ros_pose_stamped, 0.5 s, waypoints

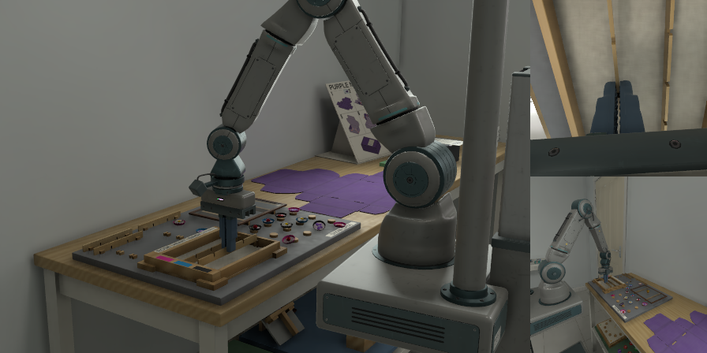R 443 64 857, 0 0 -100, 99 -11 0, 3. Base. Camera -314 1274 1374, 47 -85 -25, -87 -48 0
pose: {position: {x: 0.4432, y: 0.0643, z: 0.8569}, orientation: {x: 0.745, y: 0.667, z: -0.002, w: 0.000}}
gripper: {position: 0.0026}
base: {forward: 0.0000, left: 0.0000, turn_left: 0.000}

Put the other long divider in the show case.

pose: {position: {x: 0.4431, y: 0.0645, z: 0.8428}, orientation: {x: 0.745, y: 0.668, z: 0.000, w: 0.003}}
gripper: {position: 0.0042}
base: {forward: 0.0000, left: 0.0000, turn_left: -0.001}
